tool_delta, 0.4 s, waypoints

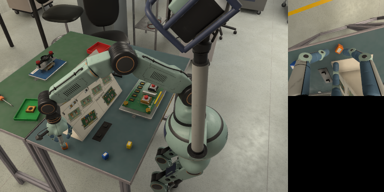R -376 906 660, 1 100 0, -38 0 92, 42, tips 0 -29 147, 25 15 147, -25 14 147. Base. Camera 987, 0 68 73, 100 -1 0

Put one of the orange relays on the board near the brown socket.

R505500547501501503501t500500500i500500500m500500500 B500500500
